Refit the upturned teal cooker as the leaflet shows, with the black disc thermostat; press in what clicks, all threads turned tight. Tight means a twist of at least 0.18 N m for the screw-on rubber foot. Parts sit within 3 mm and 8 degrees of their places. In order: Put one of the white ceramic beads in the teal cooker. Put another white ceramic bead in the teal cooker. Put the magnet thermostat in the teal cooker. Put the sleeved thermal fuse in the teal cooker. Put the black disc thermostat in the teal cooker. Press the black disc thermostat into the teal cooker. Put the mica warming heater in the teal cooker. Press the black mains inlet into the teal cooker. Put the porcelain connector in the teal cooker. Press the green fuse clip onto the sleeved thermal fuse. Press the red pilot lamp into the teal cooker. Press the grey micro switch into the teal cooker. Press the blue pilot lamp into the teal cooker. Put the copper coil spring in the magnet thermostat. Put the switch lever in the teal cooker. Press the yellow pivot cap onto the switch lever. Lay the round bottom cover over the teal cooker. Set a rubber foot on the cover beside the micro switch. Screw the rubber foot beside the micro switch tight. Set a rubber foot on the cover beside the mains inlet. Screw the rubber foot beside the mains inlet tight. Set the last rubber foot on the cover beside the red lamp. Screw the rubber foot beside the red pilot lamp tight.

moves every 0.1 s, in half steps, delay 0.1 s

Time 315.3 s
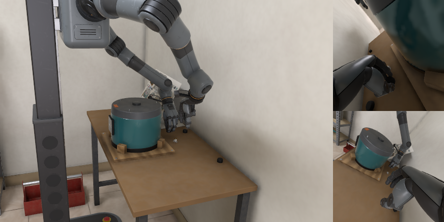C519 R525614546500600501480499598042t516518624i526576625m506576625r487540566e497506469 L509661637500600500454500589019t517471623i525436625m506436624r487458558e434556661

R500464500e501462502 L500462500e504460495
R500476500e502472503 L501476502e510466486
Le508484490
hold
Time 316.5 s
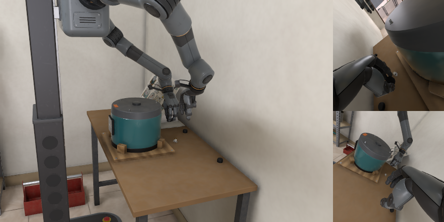C519 R525607546500600501480499598042t516518624i526576625m506576625r487540566e498498469 L510642636501600500452500588019t517471623i525436625m506436624r486458557e427543670

L493406457500484500500
L490412444498480501500
L486420435498478501500
L477432427501474502500
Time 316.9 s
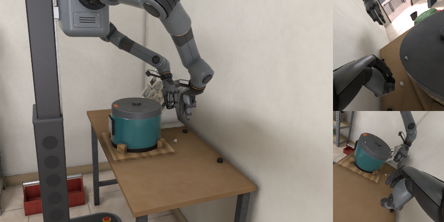C519 R525607546500600501479499598042t516518624i526576625m506576625r487540566e498498469 L508624627500600500443501583019t517471623i525436625m506436624r486458557e420539676

L464442423500472500500
L449456421500472500500
L436470423500470500500
L425484429500472500500
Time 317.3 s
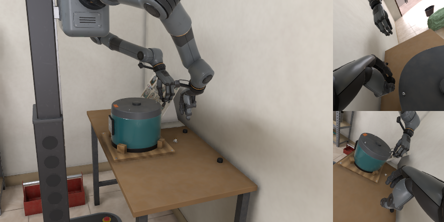C519 R525607546499600501480499598042t516518624i526576625m506576625r487540566e498498469 L500610610500600500428500570019t517471623i525436625m506436624r486458557e409545673

L419492433500474500500
L415498438500476500500
L414500444500476500500
L417500449500478500500
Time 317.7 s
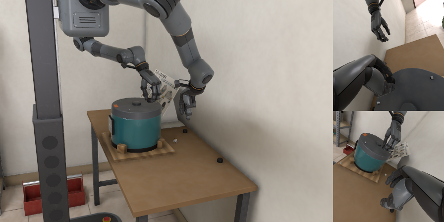C519 R525607546500600501480499598042t516518624i526576625m506576625r487540566e498498469 L480607594500600499414501551019t517471623i525436625m506436624r486458557e385553658

L424500456502482499500
L441500467502488499500
L459500477500492500500
L481500489
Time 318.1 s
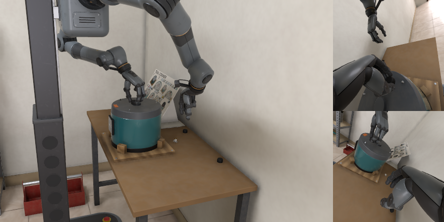C519 R525607546500600501479499598042t516518624i526576625m506576625r487540566e498498469 L466607586500600499408501540019t517471623i525436625m506436624r486458557e372553649

hold
hold
hold
L497508495
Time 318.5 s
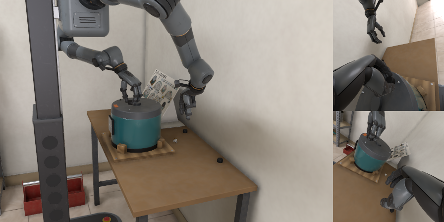C519 R525607546500600501480499598042t516518624i526576625m506576625r487540566e498498469 L464607585500600499408501539019t517471623i525436625m506436624r486458557e370553648

L495514492
L493514490
L496514491
L498514494
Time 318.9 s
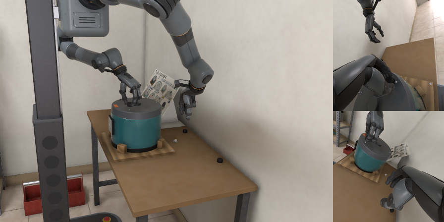C519 R525607546500600501480499598042t516518624i526576625m506576625r487540566e498498469 L463610583500600499408500539019t517471623i525436625m506436624r486458557e369553646

L500514496
L499512498
L499508498
L501504497
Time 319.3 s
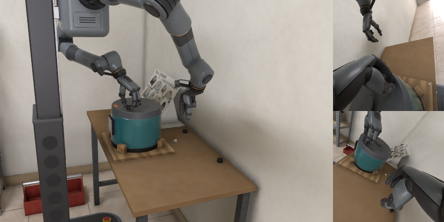C519 R525607546500600501480499598042t516518624i526576625m506576625r487540566e498498469 L463612582500600499408500539019t517471623i525436625m506436624r486458557e369553645

L501504497
L503502501
L502502503
L500500504
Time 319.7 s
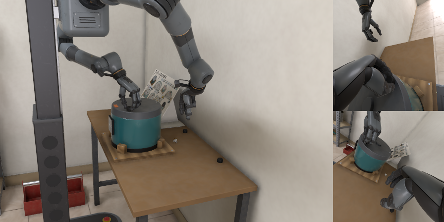C519 R525607546500600501480499598042t516518624i526576625m506576625r487540566e498498469 L463613582500600499408500539019t517471623i525436624m506436624r486458557e370554645

L499500506
L496500505
L495500503
L496500500
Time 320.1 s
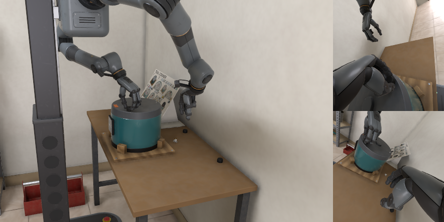C519 R525607545500600501480499598042t516518624i526576625m506576625r487540566e498498469 L463613582500600499408501539018t517471623i525436624m506436624r486458557e369553645

L496500498
L499500498
L501502497
L500504500
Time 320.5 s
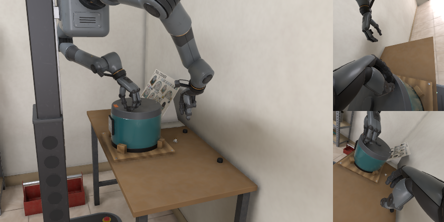C519 R525607546500600501480499598042t516518624i526576625m506576625r487540566e498498469 L463613582500600499408501539018t517471623i525436624m506436624r486458557e370554645

L498506501
hold
hold
L499506503500542500500t501485496i499508498
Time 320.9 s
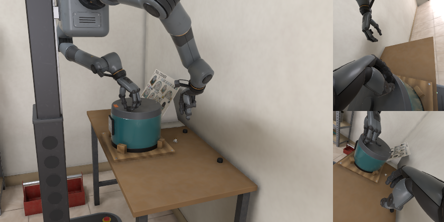C519 R525607546500600501479499598042t516518624i526576625m506576625r487540566e498498469 L463613582501600499408501539018t517471623i525436624m506436624r486458557e369553645

L499506503502584499500t501484494m500508497
L501504502501598502500
L501504502499600503500t502483494
L501504502501600502500t502483495
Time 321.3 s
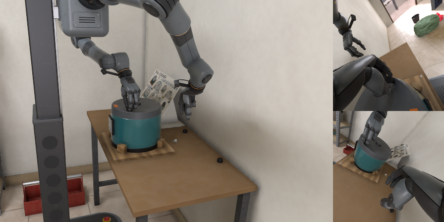C519 R524607546500600500480500598042t516518624i526576625m506576625r487540566e498498469 L462614582501600499445501584018t516472623i525437624m506437624r486458557e388549665

L501504502501600502500
L501504502501602502500
L504504502501602502500e649444491
L504502502501600502500
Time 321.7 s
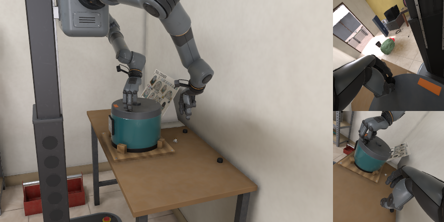C519 R525607546500600500480499598042t516518624i526576625m506576625r487540566e498498469 L462614582502600499527500596018t517472623i525437624m506437624r486458557e432532677

L503502501501602502500
L504502500501602502500
L503502498501600502500
L503502498501602502500
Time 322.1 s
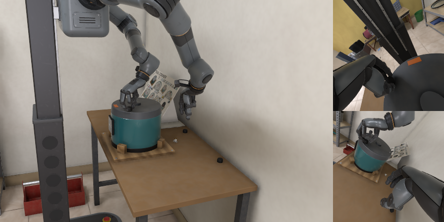C519 R525607546500600500480499598042t516518624i526576625m506576625r487540566e498498469 L462614582501600499586500551018t517471623i525436624m506437624r486458557e452528665

L502502496503602501500
L502502496502600499500
L502502496500602500500
L500502496502602499500e543482422
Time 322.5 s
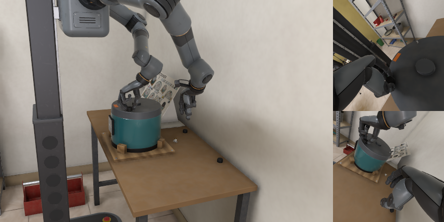C519 R525607546500600500479499598042t516518624i526576625m506576625r487540566e498498469 L462615582500600499597499477018t517471623i525436625m506437624r486458557e464526649

L500502496502602499500
L500502496502600499500
L500502496502602499500
L498502497500602500500
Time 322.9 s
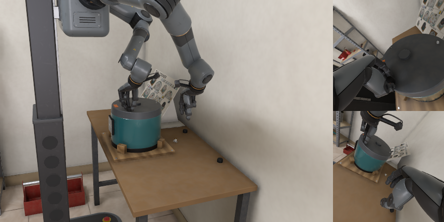C519 R525607546500600501480499598042t516518624i526576625m506576625r487540566e498498469 L462615582501600499555499416018t517471623i525436625m506436624r486458557e471521635

L498502497500594500500t500484495i499509497
L498502497500558500500
L498502497500522500500
hold
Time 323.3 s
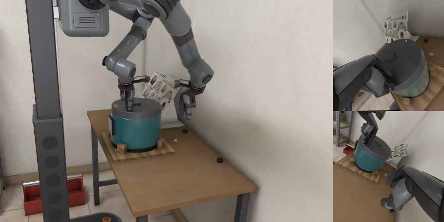C519 R525607546500600501480499598042t516518624i526576625m506576625r487540566e498498469 L462615582501600499513499401018t516471623i525436624m506436624r486458557e474517629

hold
Lt500492498i500504499m500504499
Lt501500500i500500501m500501500
Lt500501500i500499500m500499500
Lt500501500i500499500m500498500
Lt500502500i500498500m500498500
Li500498500m500498500
hold
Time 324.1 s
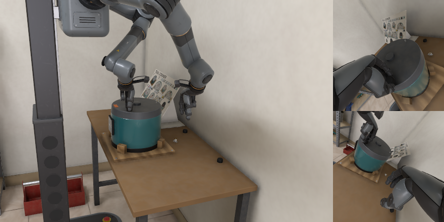C519 R525607546500600501480499598042t516518624i526576625m506576625r487540566e498498469 L462615582500600499512499401024t517474623i525432625m506433624r486458557e474517629

Li500500499
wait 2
L500498500500476500500
L500498500500436500500
L501500502498408501500i500501500
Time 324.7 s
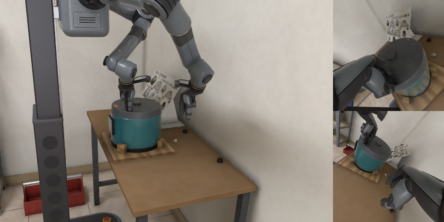C519 R525607546500600501480499598042t516518624i526576625m506576625r487540566e498498469 L462615582501600499535499406025t517474623i525432624m506432624r486458557e472519631

L501502502498400501500e480522551
L501500502498398501500i500502500
L501500502498398501500
L499500503500400500500
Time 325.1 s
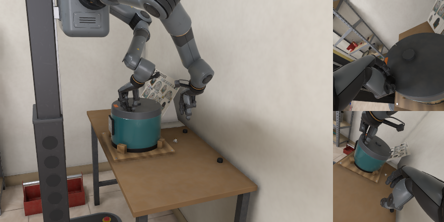C519 R525607546500600501480499598042t516518624i526576625m506576625r487540566e498498469 L462615582500600499586499449025t517474623i525432624m506432624r486458557e469523640

L499500503500400500500
L498500501497398499500
L498500501497400499500
L499500503500400500500e438506574
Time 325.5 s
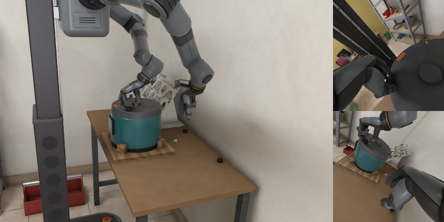C519 R525607546500600501480499598042t516518624i526576625m506576625r487540566e498498469 L462615582501600499594500533025t517474623i525433624m506432624r486458557e456528661

L499500503500398500500
L500500500499400498500
L497500499499400498500
L498500501499400498500
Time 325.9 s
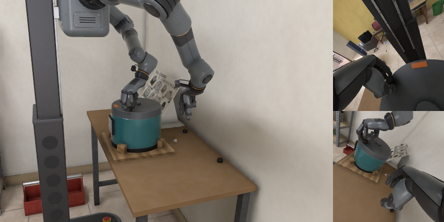C519 R525607546500600501480499598042t516518624i526576625m506576625r487540566e498498469 L462614582500600500543500590025t517474623i525433624m506432624r486458557e438530675

L498502501497400499500e373542528
L497502499499398498500
L496500498499398498500
L498500497501398497500e326572437
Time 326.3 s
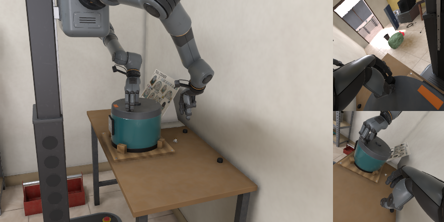C519 R525607546500600501480499598042t516518624i526576625m506576625r487540566e498498469 L462614582500600498468501595025t517474623i525433624m506432624r486458557e408542676

L499502498502400499500i500499500r500501501
L498502501502422499500
L498502501502462499500m500499500r500501503
Li500499500r500501504
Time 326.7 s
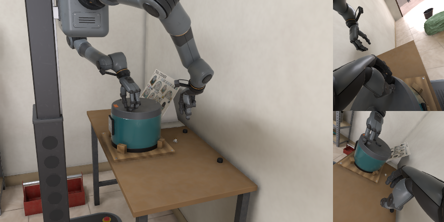C519 R524606545500600501479499598042t516518624i526576625m506576625r487540566e498498469 L462613582500600498423501564026t517474623i525432624m506432624r487459558e382551661

hold
L501502502502500499500t500497500i500504500m500504500r500501507
hold
Lt500497501i500499500m500505500
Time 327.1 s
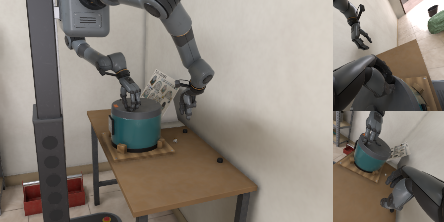C519 R525607546500600501480499598042t516518624i526576625m506576625r487540566e498498469 L463614582501600499423501564022t517472623i525433625m506434625r487460566e381551660

Lt500500501m500499500
Lt501495499i500504499m500503499r500500499
Lt501488496i499509498m500506497r500500497
hold
